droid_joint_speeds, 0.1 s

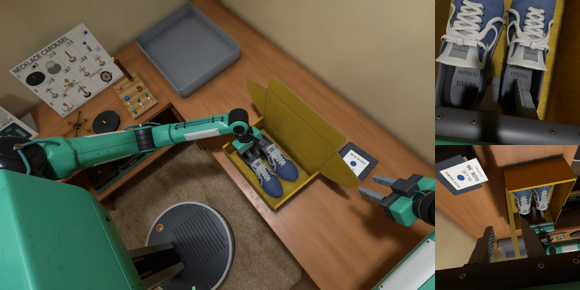R joints 57 28 -28 64 77 -100 -70, 733 -262 1102, 0 58 -81, -100 0 0, 41. L joints 31 14 -37 81 47 -85 124, 604 61 856, 1 -37 -93, -100 -1 -1, 24. Torso joints 785. Base. Camera 427 -161 1724, 9 38 -92, 79 -59 -16

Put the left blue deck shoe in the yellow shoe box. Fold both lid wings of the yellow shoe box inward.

[0.00, 0.00, 0.00, -0.01, 0.00, 0.00, 0.00, 0.63, 0.15, 0.29, -0.02, 0.45, 0.31, -0.31, -0.01, 0.78, 0.001, 0.000, 0.000, 0.00]
